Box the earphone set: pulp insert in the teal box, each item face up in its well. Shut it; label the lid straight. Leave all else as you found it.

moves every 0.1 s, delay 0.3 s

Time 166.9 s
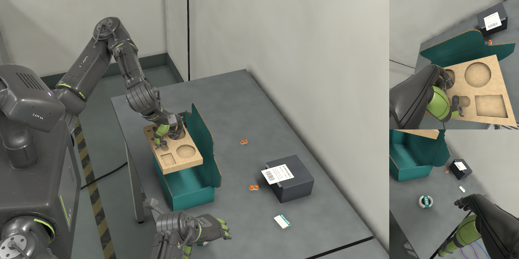C543 R507761419501600501571499570096t515488623i521606624m504606625r487607622l472604602e473708327 L482748499489599490432485428011t517471607i517436608m506455563r490457556l478458551e439687554

L506534506
L503518503
L500505501
Lt501490496i502510495
Lt500494497i501507497
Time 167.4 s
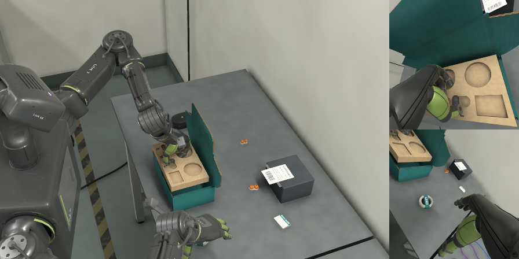C543 R507761419501600501571499570096t515488623i521606624m504606625r487607622l472604602e473708327 L487770503488599490432485428011t517471607i517436608m506455563r490457556l478458551e443700556

L499499500t500495498i501506498
L501504502500501499500i501506497
L503510503500502499500
L503516503500502499500
L502521502
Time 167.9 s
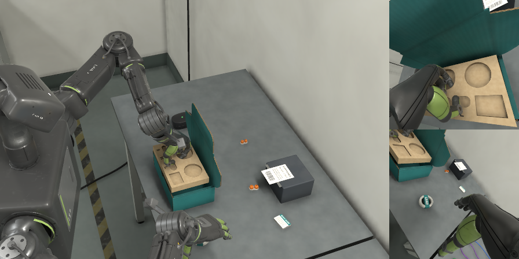C543 R507761419501600501571499570096t515488623i521606624m504606625r487607622l472604602e473708327 L487771503489599490432485429011t517472607i517436608m506455563r490457556l478458551e443701557

L501524501
L500525500
L500523500e507508497
L500519500e507506496
L500514500
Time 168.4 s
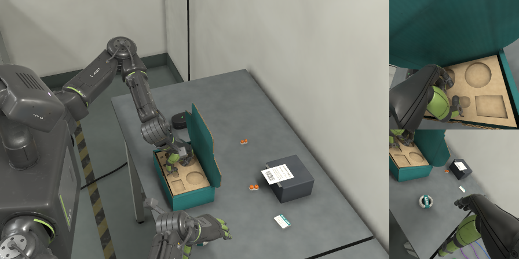C543 R507761419501600501571499570096t515488623i521606624m504606625r487607622l472604602e473708327 L489782505490599490430486430011t517472607i518436608m506455563r490457556l478458551e444706557

L499510500
L499505499
hold
hold
L499498500
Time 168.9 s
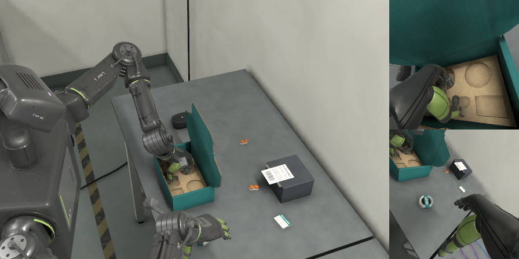C543 R507761419501600501571499570096t515488623i521606624m504606625r487607622l472604602e473708327 L489791505490599490430486430011t517472607i518436608m506455563r490457556l478458551e447710556

Lt501496498i501504498
Lt500499499i500501499
L500498500t500501500i500499500
Lt499504501i499497500
Li499496500
Lt500502500m500501503r500501502l500501501
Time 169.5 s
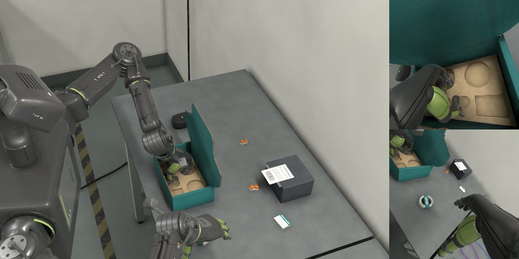C543 R507761419501600501571499570096t515488623i521606624m504606625r487607622l472604602e473708327 L489791505490599490430486430011t517472607i518435608m506455563r490457556l478458551e447710556

Lt500500499m500501507r500500504l501503503
L499498500m500502507r500501504l500501504
L500495500m500500506r500502506l500501503
L500487500m500500505r500502505l501501505
L499479499r500501504
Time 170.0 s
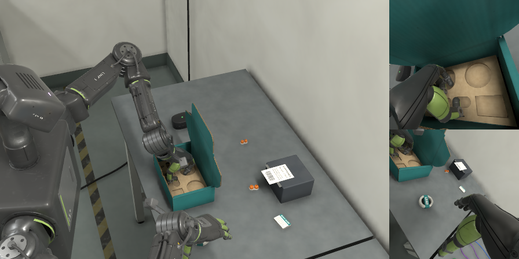C543 R507761419501600501571499570096t515488623i521606624m504606625r487607622l472604602e473708327 L489791505490599490430486430016t517475607i517431608m506456568r490458559l478460553e447710556

L497467497l501500504
L495459495500501500500r500500502l500500502e491481503
L490461499500506500500r500500501e482482507
L485467505500512500500
L482475510500516500500
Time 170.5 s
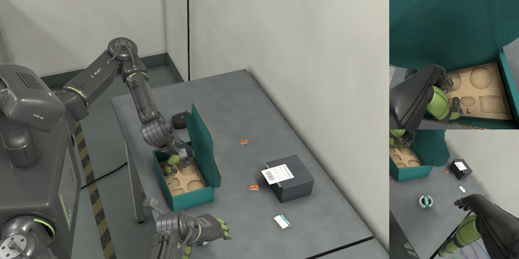C543 R507761419501600501571499570096t515488623i521606624m504606625r487607622l472604602e473708327 L489780504490599490430486430016t517475607i517431608m506457574r490460565l479461559e444706557

L483482511500516500500
L490491507500510500500
hold
L500499499
hold
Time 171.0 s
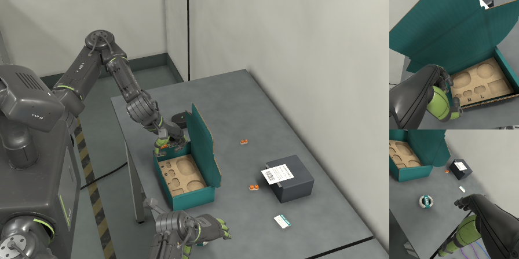C543 R507761419501600501571499570096t515488623i521606624m504606625r487607622l472604602e473708327 L481765508488599492415486449016t517475607i517431608m506457574r490460566l479461560e426704564

hold
Ri499500500m500493500r500499500
Ri497500500m500467494r500480501l501492504
Ri495500500m501445473r501448487l503463506
Rm502451457r502438457l507439486
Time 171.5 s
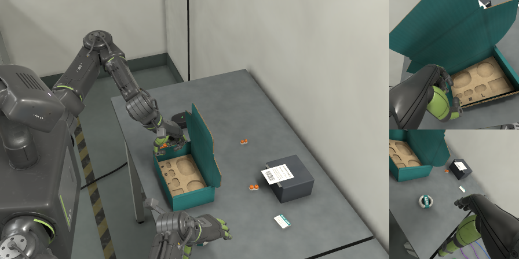C543 R507761419501600501571499570096t515488623i521606624m504606625r487607622l472604602e473708327 L481766508488599492415486449016t517475607i517431608m506457574r490460566l479461560e426704564

Ri497500500m502475462r502461448l506449460
Rm501493480r502488463l504476457
Rm500498493r501499488l500497472
Rm500499495r500500498l500500492
Rr500500497l500500496
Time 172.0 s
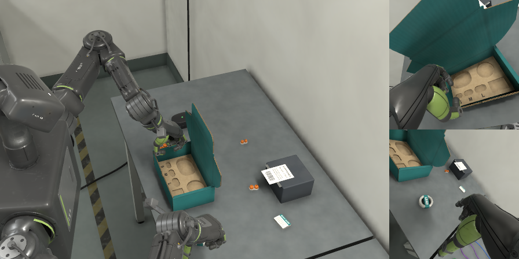C543 R507761419501600501571499570072t515488623i515605624m506545581r490540575l479539578e473708327 L481766508488599492415486449016t517475607i517431608m506457574r490460566l479461560e426704564

Rr500500498 L499499499e501505500
Rr500500498 Le501513501
Le500517502
Le500517502
Re500503500 Le500515502
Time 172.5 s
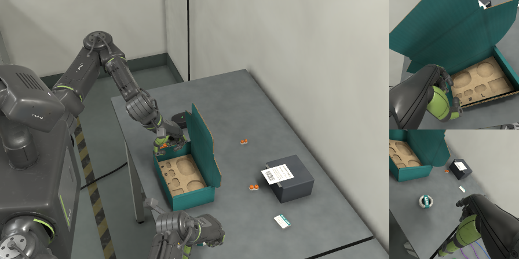C543 R507761419501600501571499570072t515488623i515605624m506543575r490540567l478539560e473708327 L481765508488599492415486449016t517475607i517431608m506457574r490460566l479461560e426705564

Le501514500
Le501514501
Re500498500 Le501514500
Le500514500
Le501514499
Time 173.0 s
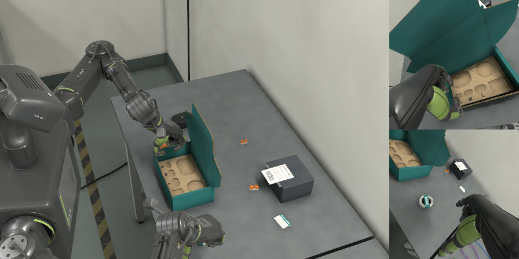C543 R507761419501600501571499571072t515488623i515605624m506543575r490540567l478539560e473709327 L481765508488599493415486449016t517475607i517431608m506457574r490460566l479461560e426715565

L499499499e501515499
Le501516498
Le501516498
Le501517498
L499499499500500500500e501518498
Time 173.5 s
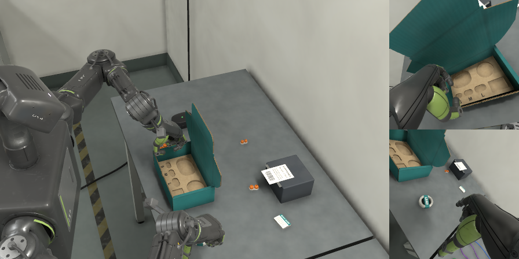C543 R507761419501600501571499570072t515488623i515605624m506543575r490540567l478539560e473709327 L481765508488599493415486449016t517475607i517431608m506457574r490460566l479461560e427721565

Le502519496
Le502522495
Le502523494
Le503525492
Le504527490
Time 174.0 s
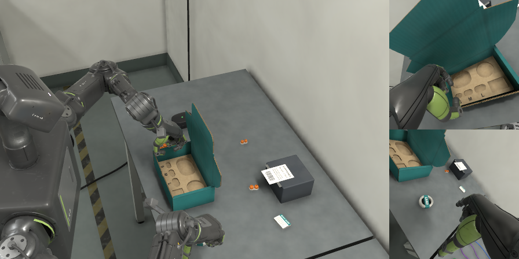C543 R507761419501600501571499570072t515488623i515605624m506543575r490540567l478539560e473709327 L481765508488599493415486449016t517475607i517431608m506457574r490460566l479461560e427731563

Le503525490
hold
hold
hold
R513503501499501499500t500509501i500486501 L498487508501505499500e490481511
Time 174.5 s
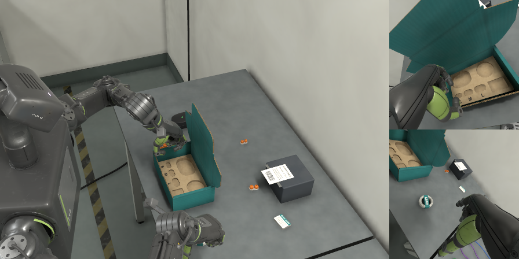C543 R507761419501600501571499570072t515488623i515605624m506543575r490540567l478539560e473709327 L481765508488599492415486449016t517475607i517431608m506457574r490460566l479461560e428744559

R528507503498503498500t500512501i500484501 L497473517501510498500e477460520
R539510505497504497500t500514501i500486501 L496463524501514497500e464449522
R545511505496505496500t500512500i500487500 L494461527501517496500e451445518
R546511505496505496500t500513500i500487500 L489467524502517496500e440437512
R545511505496505496500t500512500i500489500 L485475519502517497500e435429501
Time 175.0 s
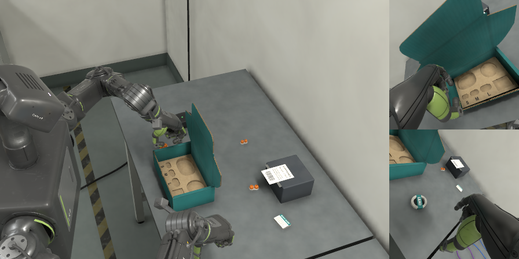C543 R516764420503600499573499568054t515498624i515591625m506543575r490540567l478539560e475709330 L480758513489599495410488458016t517475607i517431608m506457574r490460566l479461560e424737563

R546512505496505496500t500511500i500495500 L482480516501517497500e431431489
R549513505495505495500t500501500i500498500 L479482516500517496500e430447480
R550513505495505495500t501513498i502485497m500500498r500501498l501501498 L476484515500517495500
R550513506495506496500t500503500i500498500m500500499r500500499l501500500 L475486513499516496500
R551513506495506496500i500499500 L482490508499511497500
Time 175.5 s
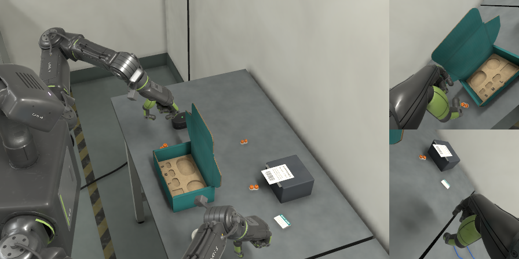C543 R542771423508599490579500561028t515516624i515575625m506543575r490540567l478539560e484712343 L473744525494600501401494489016t517475607i517431608m506457574r490460566l479461560e392702566

R551513507495505495500t500498501i499506501m500500501r500500501l500500501 L493495503500505498500
R545511505496504496500 L499499500
R536509504497504497500
R521505502 L499499498500500501500
R507500500
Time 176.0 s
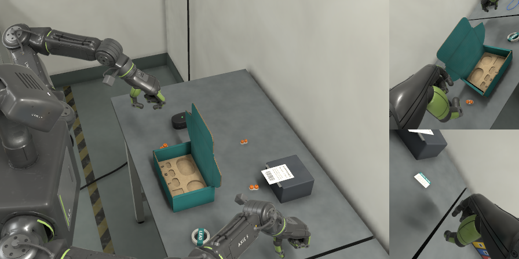C543 R569778426513597479584501553023t515520625i516572625m506543574r490540566l479539560e491718366 L465739530500600501400500509016t517475607i517431608m506457574r490460566l479461560e369694556

R501498498
R499498499500500499500
hold
hold
hold
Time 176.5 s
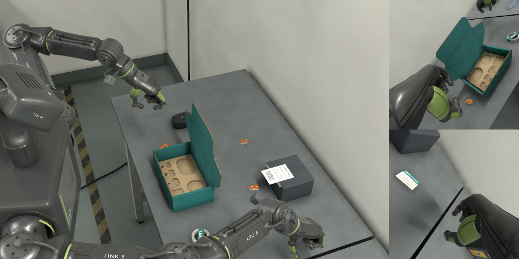C543 R577780427514596476586500551023t516520625i515573625m506543574r490540566l479539560e492721377 L465739530499600501400499509016t517475607i517431608m506457574r490460566l479461560e370694556

hold
R499499499 L499500499
hold
hold
hold
B499505500
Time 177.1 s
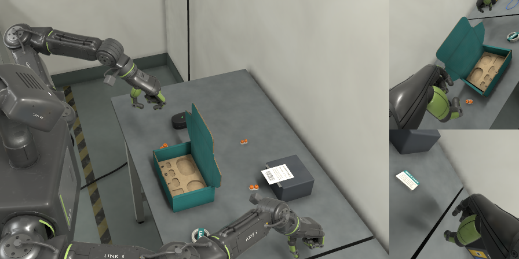C543 R577780427514596476586500551023t516520625i515573625m506543574r490540566l479539560e492721377 L465740530499600501400499509016t517475607i517431608m506457574r490460566l479461560e370694556

B497515500
B494528500
B492539500
B491546500
B491548500
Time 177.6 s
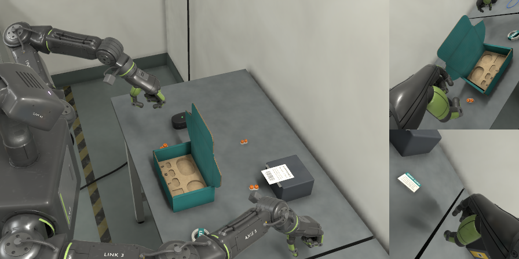C543 R576781430514596477586500551023t516520625i515573625m506543574r490540566l479539560e492721380 L464739533499600502400498509016t517475607i517431608m506457574r490460566l479461560e369694559

B491545500
B492538500
B494528500
B497515500
hold
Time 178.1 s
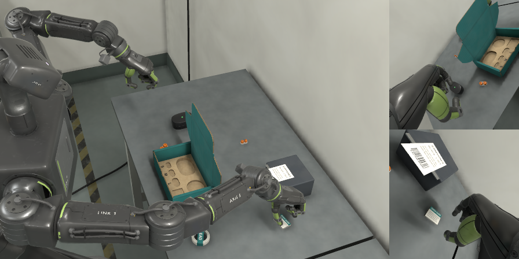C543 R569780456514596476586500551023t516520625i515573625m506543574r490540566l479539560e485721404 L457740559499600501400499509016t517475607i517431608m506457574r490460566l479461560e362694582

hold
hold
hold
hold
hold
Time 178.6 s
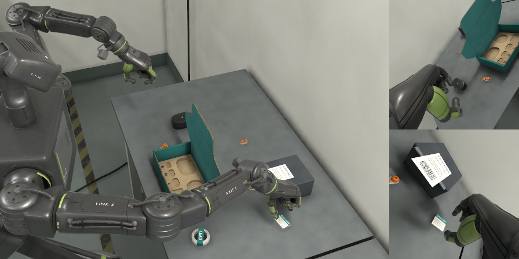C543 R568781460514596477586500551023t516520625i515573625m506543574r490540566l479539560e483722411 L456739563499600501400499509016t517475607i517431608m506457574r490460566l479461560e361694590

hold
hold
hold
hold
R500506500
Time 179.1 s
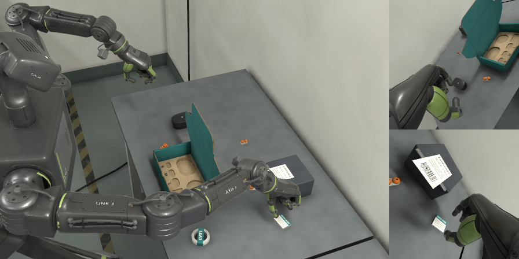C543 R568780461514596476586500551023t516520625i515573625m506543574r490540566l479539560e483721411 L455740564499600501400499509016t517475607i517431608m506457574r490460566l479461560e360694590

R500515500
R500519499
R501519499
R501517499
R500513499
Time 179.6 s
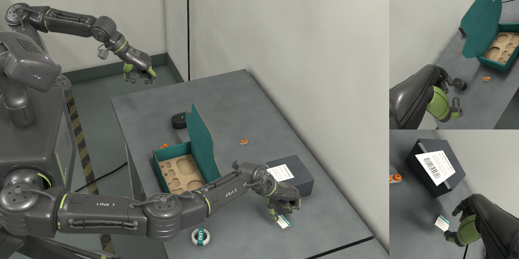C543 R568785461514596476586500551023t516520625i515573625m506543574r490540566l479539560e483724412 L455740564499600501400499509016t517475607i517431608m506457574r490460566l479461560e360694590

R499506499500500499500
hold
hold
hold
Rt500507500i499496500
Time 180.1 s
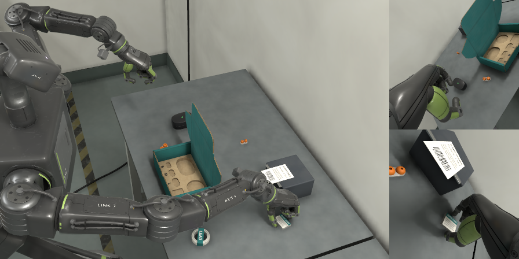C543 R568792461515596476586500551023t515520625i515573625m506543574r490540566l479539560e482728415 L455740564499600501400499509016t517475607i517431608m506457574r490460566l479461560e360694590

hold
Ri500495500
Rt501508499i500495500
Ri500495500
Rt501507499i500495500
Rt501505499i500497499r500500499
Rt501508498i501494498m500500497r500500497l500500498
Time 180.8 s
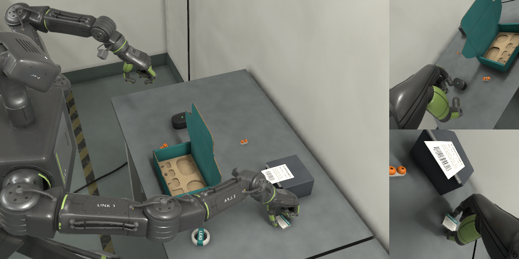C543 R568792461514596476586500551018t514523625i515568625m506543574r490540566l479539560e482728415 L455740564499600501400499509016t517475607i517431608m506457574r490460566l479461560e360694590

R499494498
R497480498t502509498m500500497r500500497l501500497
R491465496t501507499m500500497r500500497
R480457494t501506499i501495499m500500497l500500498e501470469
R472454491r500501498l500501498e499468465
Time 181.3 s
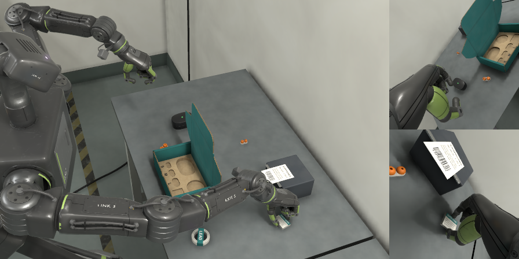C543 R568790461514596476586500551015t514525624i515566625m506543571r490540564l479539558e482728414 L455740564499600501400499509016t517475607i517431608m506457574r490460566l479461560e360694590

R470453490e495469467
R471453490i500495499
R471455491
R468457493i500494499m500501499
R462461497t500507499i501493499r499501499l500500499
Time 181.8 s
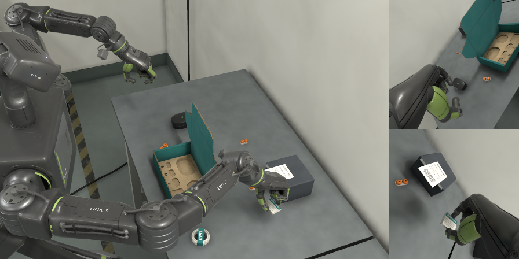C543 R556766457516596476586498551015t515525624i516567625m506543568r490541561l479540555e482713398 L455740564499600501400499509016t517475607i517431608m506457574r490460566l479461560e360694590

R456469502500501501500e491478485
R452478507m500500499e493480492
R449486511499502502500r500500499e495483497
R448489513499502502500
R448490514499502502500
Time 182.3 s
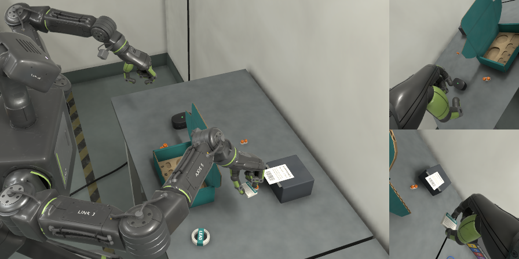C543 R536747456516596477586498550015t514526625i515567626m506544567r490542560l478540554e477701386 L455740564499600501400499509016t517475607i517431608m506457574r490460566l479461560e360694590

R448491514
R449495516500502502500
R451503518499503502500e504489523
R461516520499504502500e507495530
R478532522499504503500e511510533
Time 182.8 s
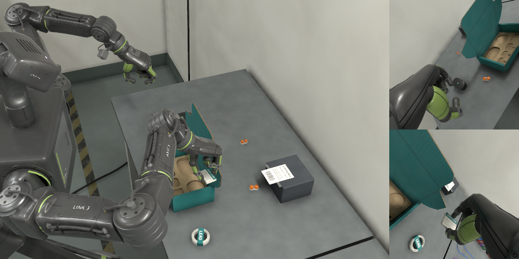C543 R509741464514596476588500548015t514525625i515567626m506544566r490541559l478540554e475693387 L455740564499600501400499509016t517475607i517431608m506457574r490460566l479461560e360694590

R491544523499505503500e513521534
R497548522499505503500t501506499i501494498e511524535
R498549521499505502500t500505499e509526534
R499548521500505502500i500495499m500500501r500500501e507530532
R499544518500504502500l500500501e504527528
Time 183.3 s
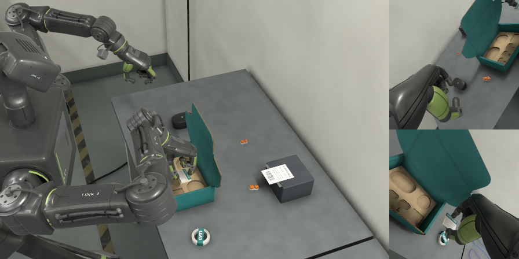C543 R494757476508596473591504540015t514525625i515567626m506544566r490541559l478540554e480695402 L455740564499600501400499509016t517475607i517431608m506457574r490460566l479461560e360694590

R499537510t501506499
R499525503i501493499
R499510500l501500500
Ri501494498
hold
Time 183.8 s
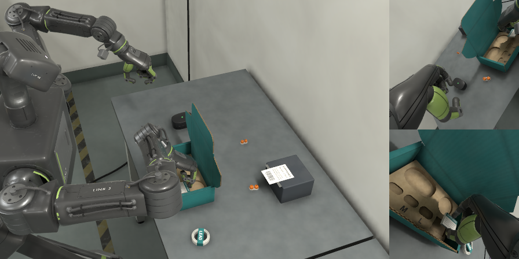C543 R494781485502596471594508534015t514525625i515567626m506544567r490541560l478540555e483709417 L455740564499600501400499509016t517475607i517431608m506457574r490460566l479461560e360694590

hold
R498502500501500499500
R496504500502499497500
R496505499
R498504498
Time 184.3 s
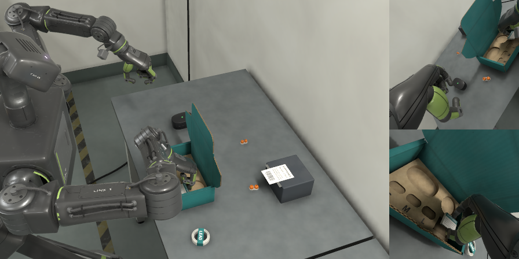C543 R494782486503596472594507534015t515525625i515567625m506544567r490541560l479540555e483711418 L455740564499600501400499509016t517475607i517431608m506457574r490460566l479461560e360694590

R499502499
hold
hold
hold
Rt500503500i500497500
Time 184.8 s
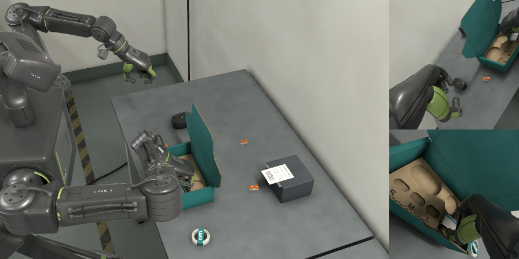C543 R493784486506596473593504535015t515525625i515567625m506544567r490541560l479540555e483713418 L455740564499600501400499509016t517475607i517431608m506457574r490460566l479461560e360694590

Rt500501500i500499500
Rt500498500i500502500
hold
hold
Rt500499500m500500501r500500501
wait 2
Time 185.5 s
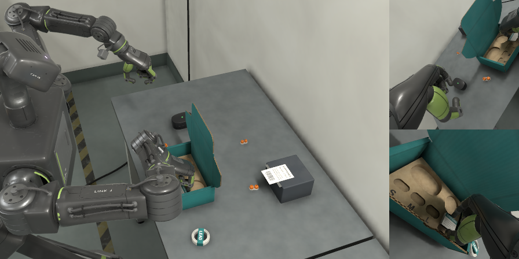C543 R493784486505596473593504535018t514523625i515569625m506544567r490541560l479540555e483713418 L455740564499600501400499509016t517475607i517431608m506457574r490460566l479461560e360694590

Rt500499500
Rt500498500
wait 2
Rt501499500
R499499499500500501500t501507500i500496500m500500506r500499505l500499505
R499498499499500503500
R499498498498500505500t500502500i500499500
R498498498498500506500t500510498i501491498m499500500r499500500l501500500
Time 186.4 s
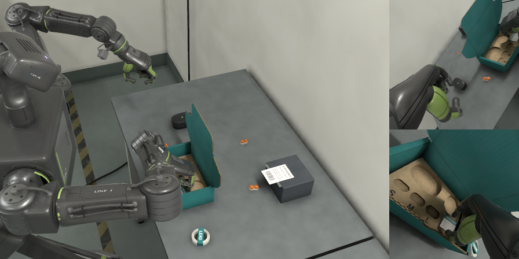C543 R493784486505596473593505535019t515522625i515569625m506544568r490541561l479540555e483713418 L455740564499600501400499509016t517475607i517431608m506457574r490460566l479461560e360694590

R498498499498500506500t500501500i500499500m500500501r500500501l501500500
R498498499498500505500t501509498i501493498m500500499r500500499l500500499
R498498499499500504500t500497501i499502501m500500501r500500501l500500501
Ri499502501
Rt499496501
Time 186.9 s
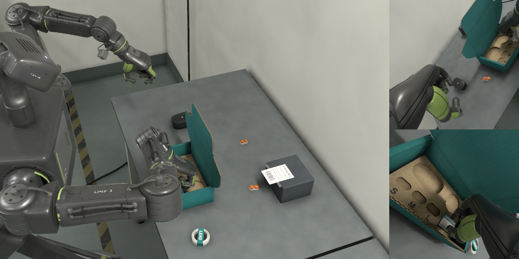C543 R491784485495595469592516535006t515532624i516562624m506544574r490540566l479539559e483713418 L455740564499600501400499509016t517475607i517431608m506457574r490460566l479461560e360694590

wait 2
Lt501500501i500499502
Lt501506508i498492510
Lt502519516i498478516
Lt501530515i498471513
Lt499528507i500478505
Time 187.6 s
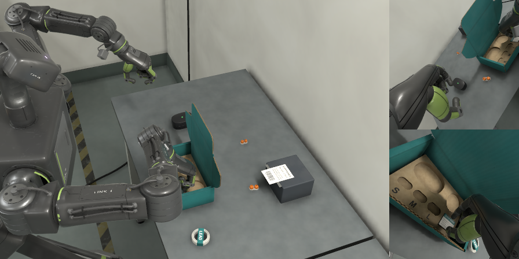C543 R491783485493595469592518535009t515530625i515564625m506544574r490540566l479539560e483713418 L455740564499600501400499509017t517475608i517430610m506457574r490460566l479461560e360694590

Lt498517501i501487499
Lt497508499
hold
hold
R502491499 L511503497501504500500t500487501i500512501
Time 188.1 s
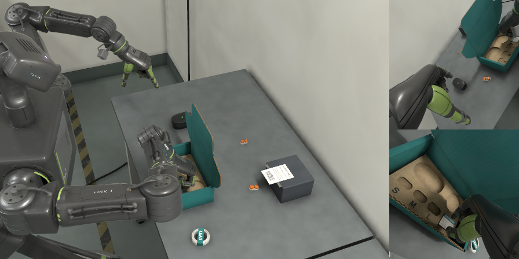C543 R491783485493595469592518535009t515530625i515564625m506544574r490540566l479539560e483713418 L455740564499600501400499509069t517510624i515397624m506457574r490460566l479461560e360694590

R505481500 L524509496502509500500t500484501
R512473499501499500500e499483495 L536514495503513500500t500486500i500512500
R517470494502498500500e499482486 L544517494504515499500t500489500i500510500
R514473475504495500500e498486462 L547518492504516499500t500486500i500512500
R508479456507492499500e493489439 L546518491504517499500t500486500i500512500
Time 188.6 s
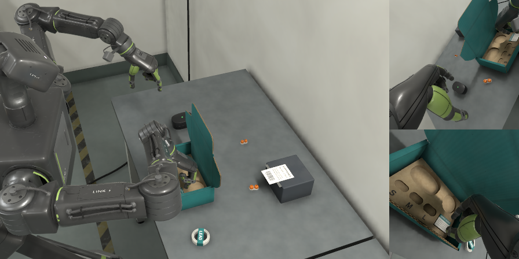C543 R493778485494595469592518535009t515530625i515564625m506544574r490540566l479539560e483711417 L462742563499600503402498518051t515498624i515408626m506457574r490460566l479461560e367696594

R506486446508491499500 L545518490504517499500t500489500i500511500
R506491445507491500500 L544518490504516499500t500491500i500512500e554544495
R507493445507491500500 L545518490504516498500t500492500i500512500
R507495446507491500500 L545519490504517497500t500491500i500506500
R507496446507492500500 L544520490504517497500t500497500i500505500
